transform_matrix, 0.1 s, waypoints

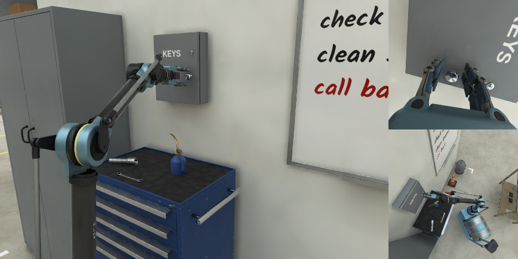R 644 732 484, 63 77 -11, 6 9 99, 55. Camera 483 -720 577, 14 96 -25, 99 -15 -1
matrix: -0.778 0.060 0.625 0.644 0.628 0.088 0.773 0.732 -0.009 0.994 -0.106 0.484; gripper: 0.055

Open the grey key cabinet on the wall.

matrix: -0.777 0.069 0.625 0.644 0.629 0.098 0.771 0.733 -0.008 0.993 -0.119 0.484; gripper: 0.015
